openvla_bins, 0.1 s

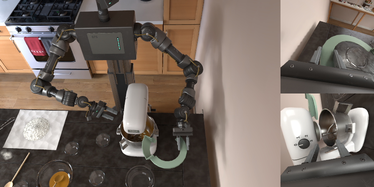R -169 138 1500, 88 42 23, -45 59 67, 56. L 252 319 1391, 3 99 -13, -100 4 6, 38. Base. Camera 1547, -6 -62 -78

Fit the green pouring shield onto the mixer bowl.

127 126 126 108 121 126 130 110 132 122 128 131 132 66 128 128 128
